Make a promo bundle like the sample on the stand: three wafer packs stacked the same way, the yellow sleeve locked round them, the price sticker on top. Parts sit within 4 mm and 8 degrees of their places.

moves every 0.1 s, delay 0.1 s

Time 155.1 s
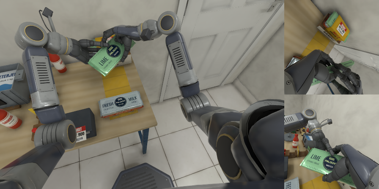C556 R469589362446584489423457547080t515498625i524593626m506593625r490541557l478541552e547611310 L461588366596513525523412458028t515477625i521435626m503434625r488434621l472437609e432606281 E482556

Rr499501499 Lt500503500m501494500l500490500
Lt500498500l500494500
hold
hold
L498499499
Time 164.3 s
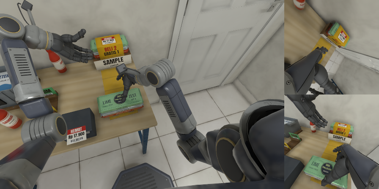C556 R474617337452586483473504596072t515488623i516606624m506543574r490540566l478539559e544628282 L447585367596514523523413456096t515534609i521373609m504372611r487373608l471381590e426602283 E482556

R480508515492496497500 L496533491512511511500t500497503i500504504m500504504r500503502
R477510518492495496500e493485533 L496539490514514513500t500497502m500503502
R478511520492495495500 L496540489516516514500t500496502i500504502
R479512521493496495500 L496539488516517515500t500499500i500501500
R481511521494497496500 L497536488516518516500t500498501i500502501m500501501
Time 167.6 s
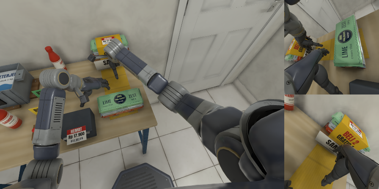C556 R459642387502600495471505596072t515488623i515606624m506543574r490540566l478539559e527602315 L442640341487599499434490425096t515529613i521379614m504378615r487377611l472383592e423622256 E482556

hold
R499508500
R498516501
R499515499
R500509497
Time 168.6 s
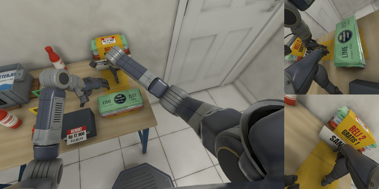C556 R460648385501600495471505596072t515488623i515606623m506543574r490540566l478539559e528605313 L442640341487599499434490425096t515529613i521379614m504378615r487377611l472383592e423622256 E482556

R503500490
R503499491
R504499491
R503500491i500498501
R503500491i500499501
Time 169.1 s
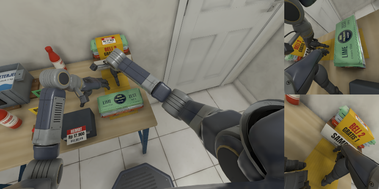C556 R461648380501600495471505596072t515488623i515606623m506543574r490540566l478539559e531609311 L442640341487599499434490425096t515529613i521379614m504378615r487377611l472383592e423622256 E482556

R503500491
R503499490
R503499490
R503500492i500499500
R502500495
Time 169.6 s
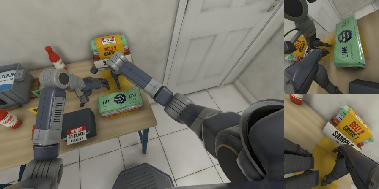C556 R462648376501600495471505596072t515488623i515605624m506543574r490540566l478539559e533611309 L442640341487599499434490425096t515529613i521379614m504378615r487377611l472383592e423622256 E482556

hold
hold
Ri499503499
R500499500
R499496506i500503499
R496493513i500502499
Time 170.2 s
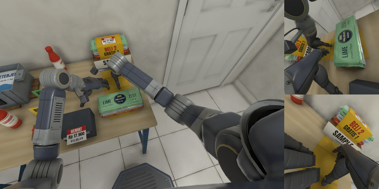C556 R462648375502600495471505596071t515488623i515605624m506543574r490540566l478539559e533611309 L442640341487599499434490425096t515529613i521379614m504378615r487377611l472383592e423622256 E482556

R494494520
R493498523
R494499521i500502499
R495499516
R497499509
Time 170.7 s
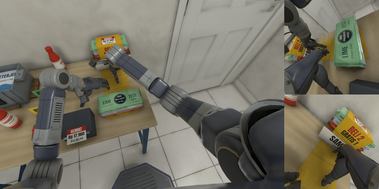C556 R459647386502600495471506596070t515488623i515602625m506543574r490540566l478539559e527603314 L442640341487599499434490425096t515529613i521379614m504378615r487377611l472383592e423622256 E482556

R500499502
hold
hold
R500502503
R500505505
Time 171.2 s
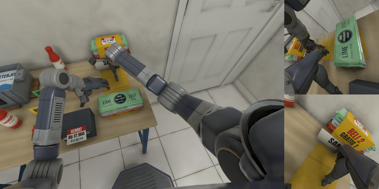C556 R459647388502600495471505596070t515488623i515601625m506543574r490540566l478539559e526602315 L442640341487599499434490425096t515529613i521379614m504378615r487377611l472383592e423622256 E482556

R500505502
R500504498
R502502494i500505498
R503501491i501505498
R503501490i501504499
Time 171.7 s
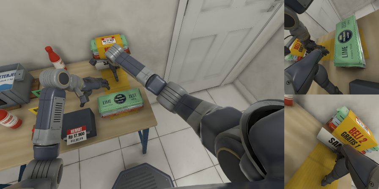C556 R459649388501600496471505596071t515488623i515605624m506543574r490540566l478539559e526603314 L442640341487599499434490425096t515529613i521379614m504378615r487377611l472383592e423622256 E482556

R503500490
R504500491
R504500491
R503500491i500497501
R503500491
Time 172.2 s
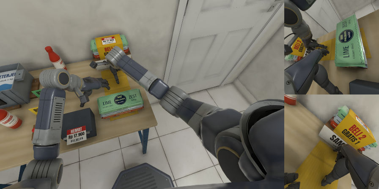C556 R460649384501600496471505596074t515488623i515609622m506543574r490540566l478539559e529606312 L442640341487599499434490425096t515529613i521379614m504378615r487377611l472383592e423622256 E482556

R503500491i500496501
R503501491
R503501491
R504501491e505501499
R504501491e505501499
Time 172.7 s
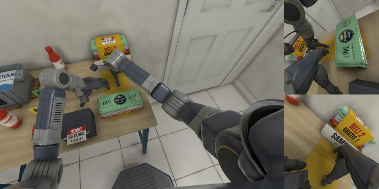C556 R461648380501600496471504596071t515488623i515605624m506543574r490540566l478539559e531609310 L442640341487599499434490425096t515529613i521379614m504378615r487377611l472383592e423622256 E482556

R503501491
R502501494
hold
hold
Ri501501499 L498507505
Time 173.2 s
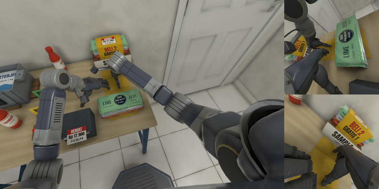C556 R462649377501600496471504596071t515488623i515604624m506543574r490540566l478539559e533611309 L442640341487599499434490425096t515529613i521379614m504378615r487377611l472383592e423622256 E482556

L496515512
L495518519
Ri500502499 L494516522
L495513516
R501503498 L497511508
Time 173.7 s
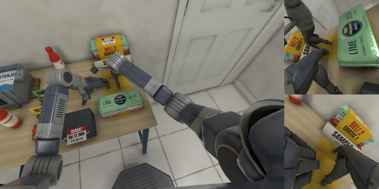C556 R462649377501600496471504596071t515488623i515604624m506543574r490540566l478539559e533611309 L439648349486599498434490425096t515529613i521379614m504378615r487377611l472383592e422619260 E482556

R501503497i500503498 L500510501
R502504496i500504498 L501509497
R502504494 L502508494
R503503493i501502499 L503507492m500500502
R503502492 L504506490
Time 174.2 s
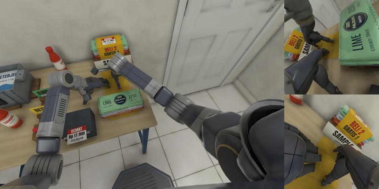C556 R462649376501600496471504596073t515488623i515609622m506543574r490540566l478539559e534612308 L439651350488599501434493425096t515529613i521378614m502376613r487377611l472383592e423621259 E482556

R503502490 L504506488
R504502489 L505506487m504503503
R504502490i500499500 L505506487m504505504
R504502491 L504505487m505507504
R503502491i500498500 L504505488m506509504
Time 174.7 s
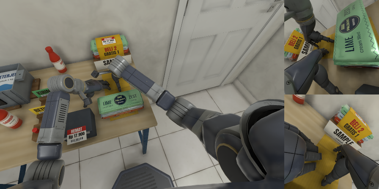C556 R464649372501600496471504596074t515488623i516609622m506543574r490540566l478539559e535614306 L440651346488599502435494424096t515529613i520377613m500372613r487377611l472383592e424623255 E482556

R503502490 L504505488i502502501m506510504
R503502490 L504506488m506511504
R504502490i500498500 L504506487i501502501m505511504
R503502491 L503506487i501502501m505512504
R502502494 Lm505512505
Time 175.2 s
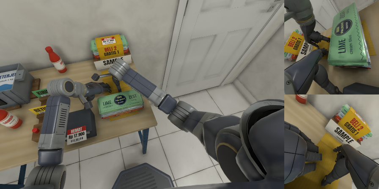C556 R465649368501600496471504596073t515488623i515609622m506543574r490540566l478539559e537617303 L442651342488599502435494424096t515529613i521378613m503374613r487377611l472383592e426625252 E482556

L501506494
Lm504512505
hold
Rt500504501i500494502 L501505495
R500496500t500512501i500486502 L501499495i500501501m503513505
R500491504t500508501i500487502 L501494496
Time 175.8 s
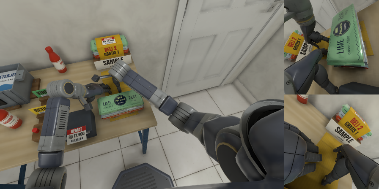C556 R465649366501600496471504596069t515490624i515606624m506543574r490540566l478539559e537617302 L442650341488599502435494424096t515529613i522379614m505376614r487377611l472382592e426625251 E482556

R497492512t501506500i500493501 L500494497497500502500
R494495519t500503500i500498500 Li499499500
R493498522t500510501i500490501m500500498r500500498l501500499 L500498499i499499499m499496499
R494498522t500503500i500497500m500500499r500499500l501500500 L500498500m497491497
R494498522t500499500i500502500m500500501r500500501 Lm497491497
